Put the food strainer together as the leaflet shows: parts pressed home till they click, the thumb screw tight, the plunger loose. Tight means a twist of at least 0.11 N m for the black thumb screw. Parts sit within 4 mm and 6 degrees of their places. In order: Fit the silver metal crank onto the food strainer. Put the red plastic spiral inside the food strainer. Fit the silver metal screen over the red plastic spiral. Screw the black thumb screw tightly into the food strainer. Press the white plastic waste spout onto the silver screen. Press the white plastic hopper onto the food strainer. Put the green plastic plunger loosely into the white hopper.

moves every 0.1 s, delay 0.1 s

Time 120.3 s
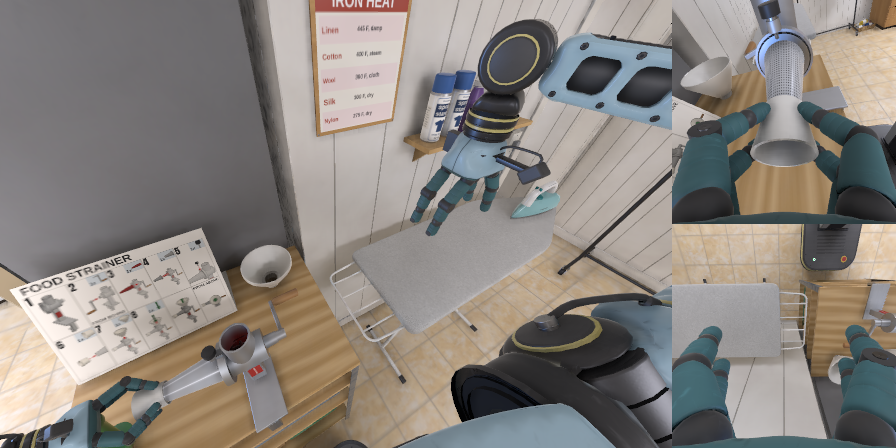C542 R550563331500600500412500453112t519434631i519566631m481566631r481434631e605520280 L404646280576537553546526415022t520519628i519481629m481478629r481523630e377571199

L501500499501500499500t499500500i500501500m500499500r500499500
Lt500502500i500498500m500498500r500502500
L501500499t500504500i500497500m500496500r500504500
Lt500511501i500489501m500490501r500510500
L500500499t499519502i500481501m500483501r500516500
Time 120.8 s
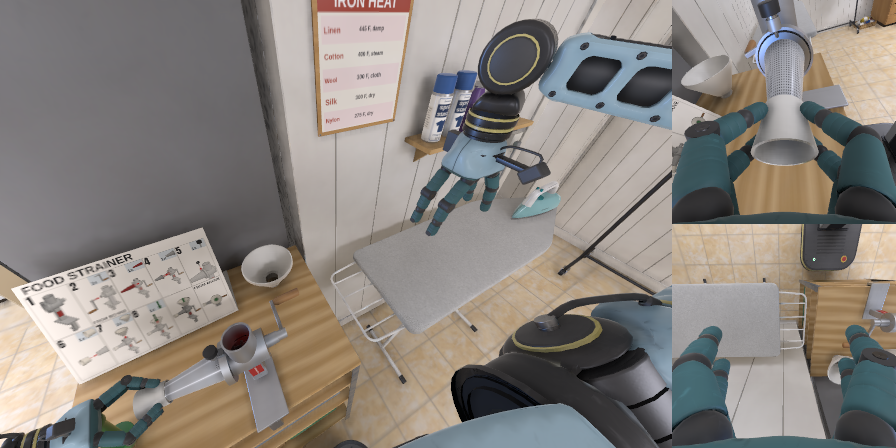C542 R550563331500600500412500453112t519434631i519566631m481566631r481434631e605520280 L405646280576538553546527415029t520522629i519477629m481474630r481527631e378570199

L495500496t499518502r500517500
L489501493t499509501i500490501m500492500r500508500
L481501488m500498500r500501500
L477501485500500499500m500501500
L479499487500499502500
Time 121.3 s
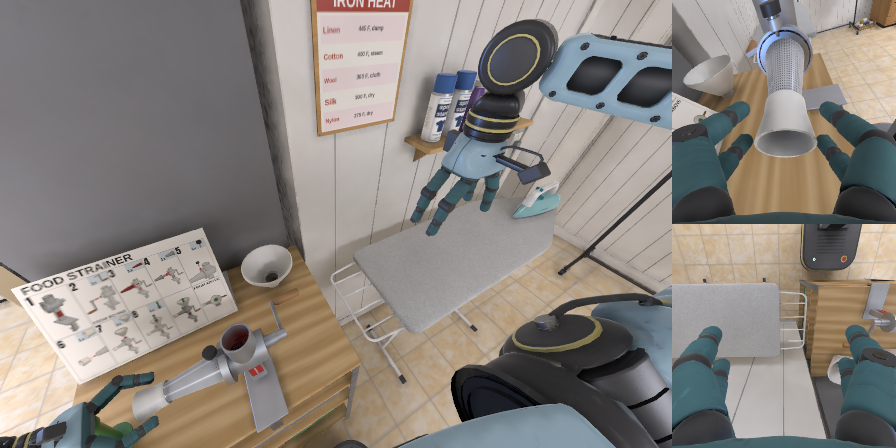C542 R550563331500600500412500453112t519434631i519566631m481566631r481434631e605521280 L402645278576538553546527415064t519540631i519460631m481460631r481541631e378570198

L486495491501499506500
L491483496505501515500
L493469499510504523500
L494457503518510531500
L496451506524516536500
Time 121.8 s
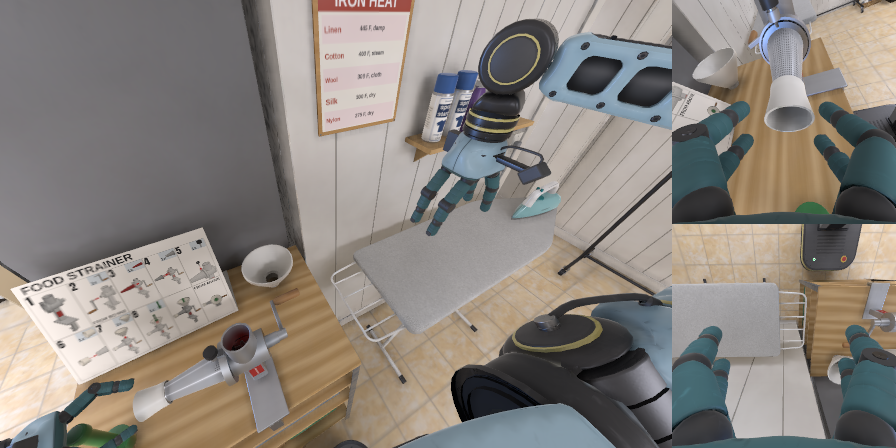C542 R550563331500600500412500453112t519434631i519566631m481566631r481434631e606520280 L396641275570546554540537416063t519540631i519460631m481460631r481540631e378565191

L498452512528522539500
L499457517529526539500
L501465522529529539500
L504473525528531538500
L507480528528532538500
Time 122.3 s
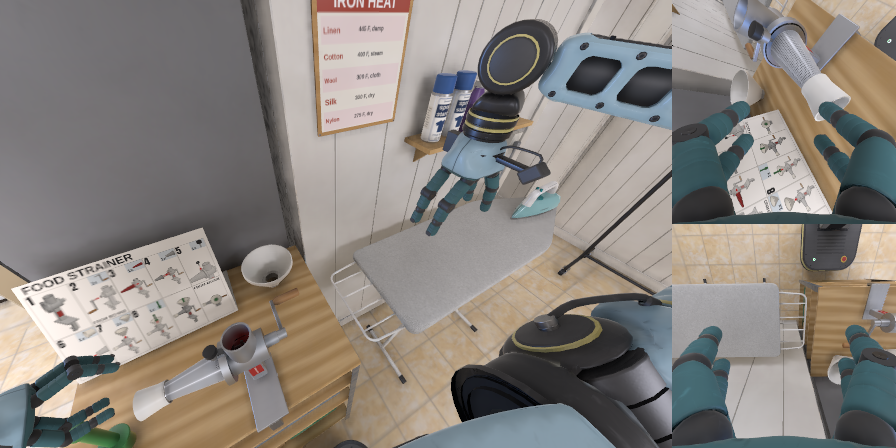C542 R550563331500600500412500453112t519434631i519566631m481566631r481434631e605520280 L394623281557560555484574435063t519540631i519460631m481460631r481540631e380558183

L509486531527533537500
L512492534527534537500
L514498536526534536500e492501531
L516503539524535536500e493502537
L518507541523535536500
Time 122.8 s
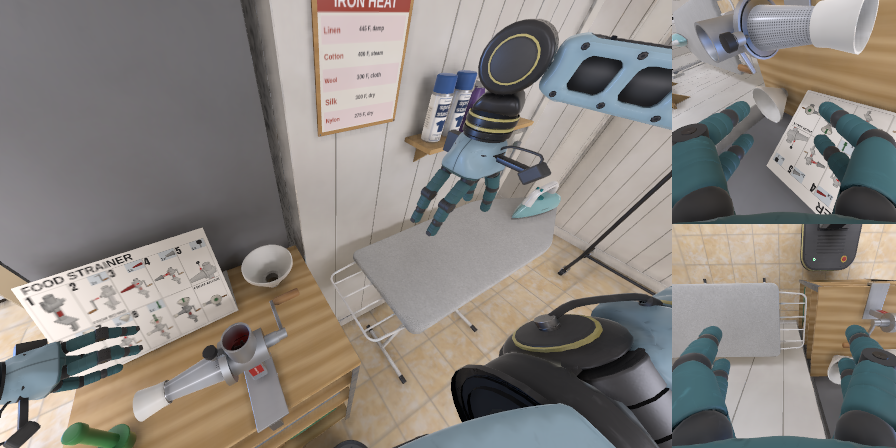C542 R550563331500600500412500453112t519434631i519566631m481566631r481434631e606521280 L398618294549568555424564489063t519540631i519460631m481460631r481540631e377559191

L521512543522535536500
L523516544521535536500
L526519545520535535500
L528521546518535535500
L531522547517534534500
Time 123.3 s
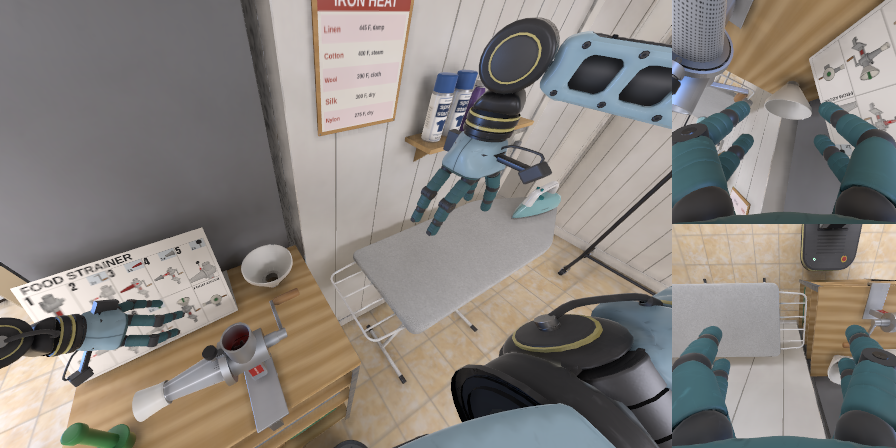C542 R550563331500600500412500453112t519434631i519566631m481566631r481434631e606520280 L406623313541574554413513547063t519540631i519460631m481460631r481540631e376561209

L533522547516534534500
L535521548514534534500
L537520547513534534500
L538516547511535535500
L537512544510535535500
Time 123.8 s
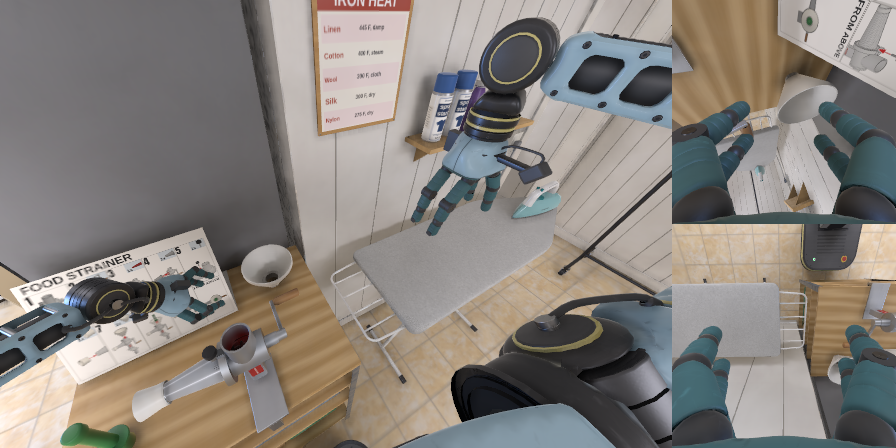C542 R550563331500600500412500453112t519434631i519566631m481566631r481434631e606520279 L419632333530579553454463581063t519540631i519460631m481460631r481540631e383565234

L532507538508533533500e536495551
L525503531506529529500
L516500521504522523500
L509499512503515516500
L504499505
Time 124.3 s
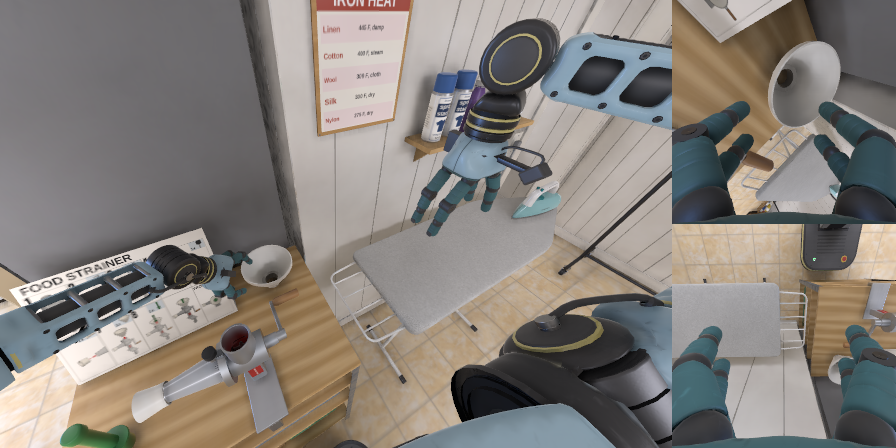C542 R550563331500600500412500453112t519434631i519566631m481566631r481434631e605521279 L431636349517584551515447583063t519540631i519460631m481460631r481540631e396564253

hold
hold
L500499499500500500500
hold
L500499498
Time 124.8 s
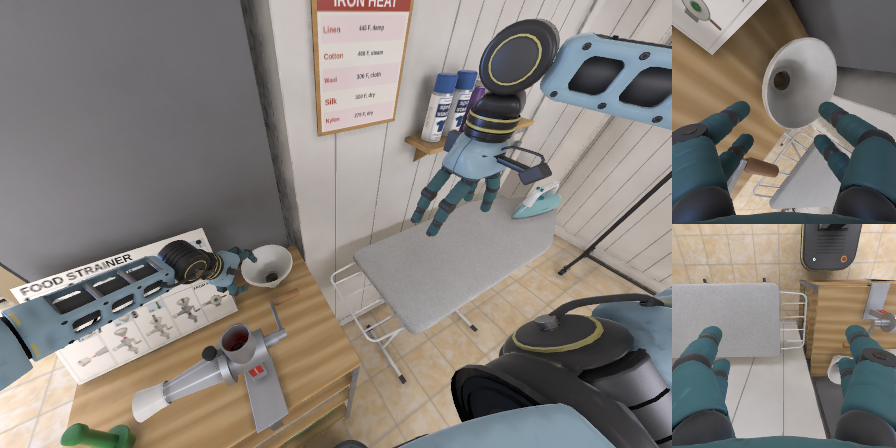C542 R550563331500600500412500453112t519434631i519566631m481566631r481434631e606521279 L433636351515585551524447581063t519540631i519460631m481460631r481540631e398563255

R500502498 L500502498
R499508498e499508501 L499508498e501509501
R499517498e499517501 L499518498e501518501
R499525498e499525501 L500526498e501526501
R500529498e500528501 L500530499e501530501
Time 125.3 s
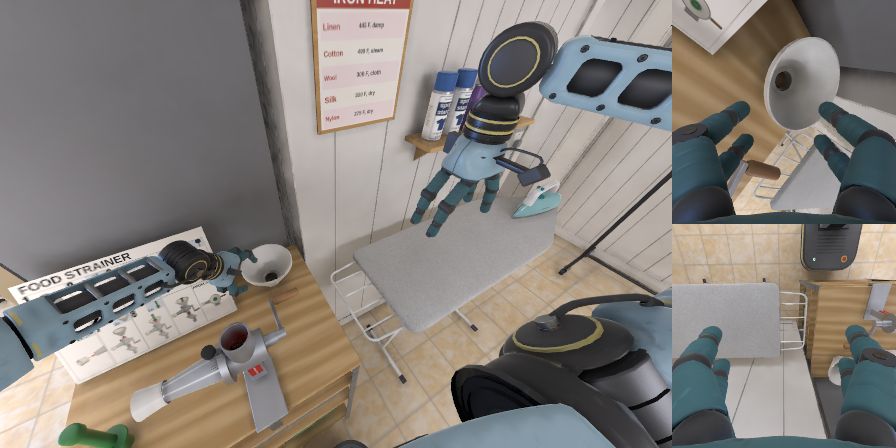C542 R550564331500600500412500453112t519434631i519566631m481566631r481434631e605521279 L432636351515585551524447581063t519540631i519460631m481460631r481540631e398563255

R500530498e500528501 L500529499e501530501
R500526498e499527501 L500525498e500527500
R500517498e499520501 L500517498e500520500
L499508498
hold
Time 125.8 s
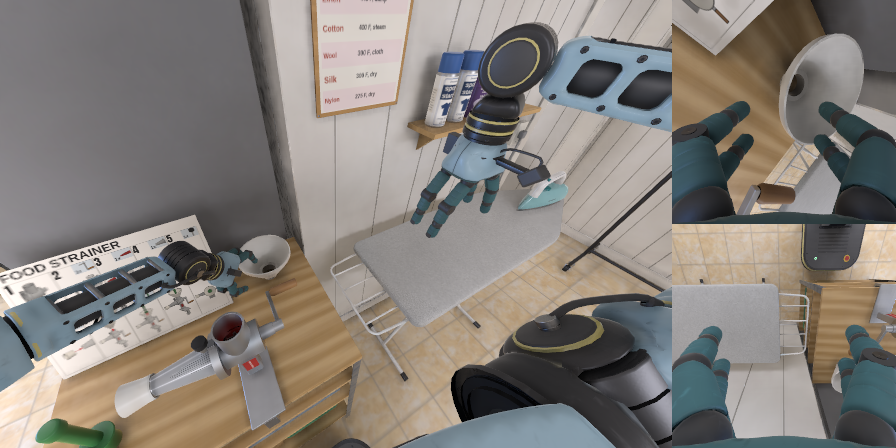C542 R550564330500600500412500453112t519434631i519566631m481566631r481434631e605520279 L433636351515585551524447581063t519540631i519460631m481460631r481540631e398563255

hold
hold
hold
L501505502t500495500i500505500m500505500r500495500
L501511505
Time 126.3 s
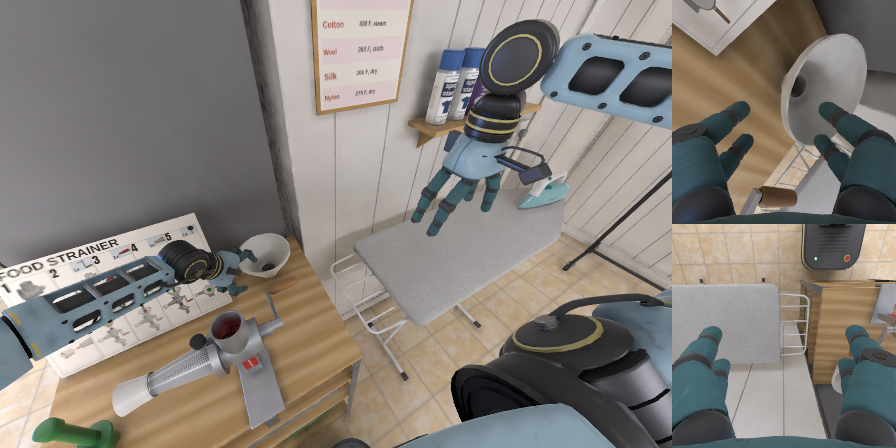C542 R550564331500600500412500453112t519434631i519566631m481566631r481434631e605520279 L432636351515585551524447581063t519540631i519460631m481460631r481540631e398563255

L502518509t500495500m500505500r500495500
L502522512t500495500i500505500m500505500r500495500
L502520511t500495500i500505500m500505500r500495500
L502516508t500495500i500505500m500505500r500495500
L501509504t500495500i500505500m500505500r500495500
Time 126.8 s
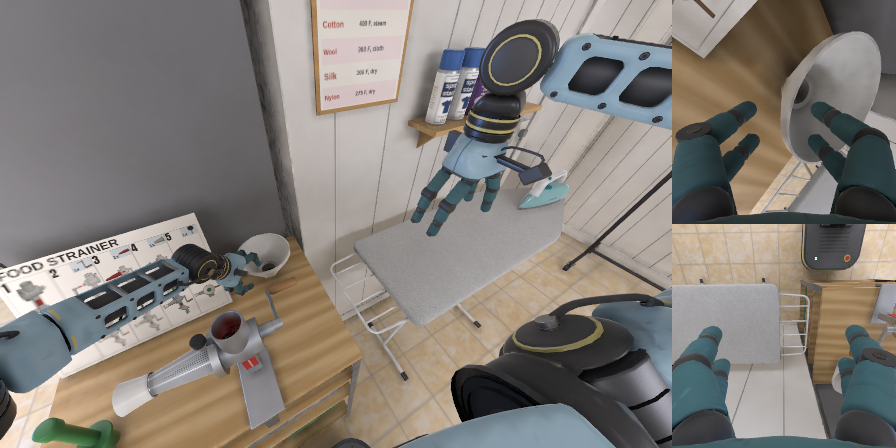C542 R550564331500600500412500453112t519434631i519566631m481566631r481434631e605520279 L433644355515585551524447581048t519532631i519467631m481467631r481533631e403568259

L500504501t500495500i500505500m500505500r500495500
Lt500495500i500505500m500505500r500495500
Lt500495500i500506500m500505500r500495500
Lt500495500i500506500m500505500r500495500
Lt500495500i500506500m500505500r500495500
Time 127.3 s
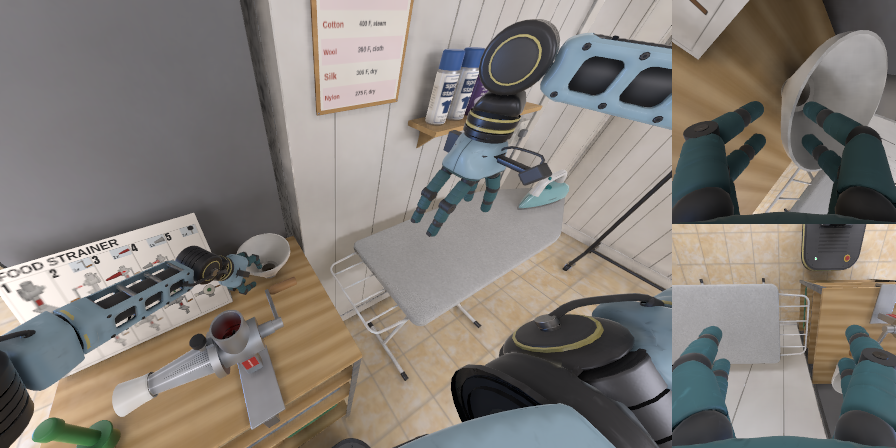C542 R550564331500600500412500453112t519434631i519566631m481566631r481434631e605520279 L434645357515585551524447581034t519525631i519474631m481474631r481526631e406570260

Lt500495500i500506500m500505500r500495500
Lt500495500i500506500m500505500r500495500
Lt500495500i500506500m500505500r500495500
Lt500495500i500506500m500505500r500495500
Lt500495500i500506500m500505500r500495500
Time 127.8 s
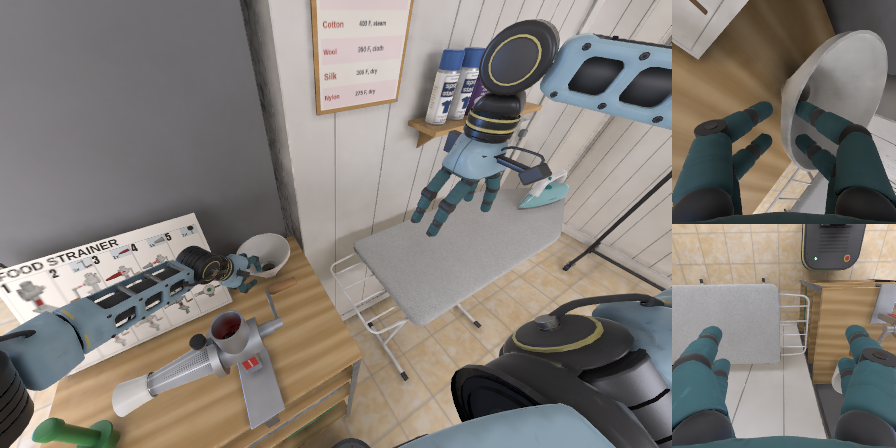C542 R550564331500600500412500453112t519434631i519566631m481566631r481434631e605520279 L434645356515585551524447581019t519517631i519483631m481481631r481519631e406570260

Lt500495500i500506500m500505500r500495500
Lt500495500i500506500m500505500r500495500
Lt500495500i500506500m500505500r500495500
Lt500495500i500506500m500505500r500495500
Lt500495500i500506500m500505500r500495500
